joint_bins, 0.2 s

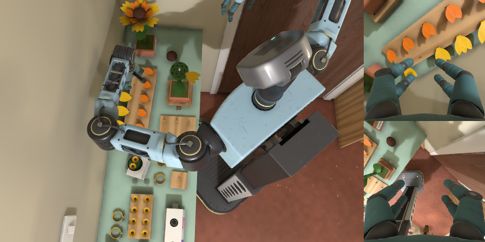R joints 127 64 -107 118 -69 97 -36, 397 -246 353, 1 0 -100, -1 -100 0, 74, tips 19 -45 131, 19 45 131, -19 45 131, -19 -45 131. L joints 78 42 -91 90 77 -79 -28, 520 191 120, 6 2 -100, -20 98 1, 40, tips 19 28 131, 19 -28 131, -19 -28 131, -19 29 130. Torso joints 755. Base. Camera -40 367 1284, 23 -19 -95, -62 -78 0

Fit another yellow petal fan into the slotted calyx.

128 128 128 128 128 128 128 171 128 128 128 128 128 128 128 128 128 128 128 128 120 135 125 127 121 137 172 92 128 128 128 128 128 128 128 128 128 128 128 128 129 128 128 128
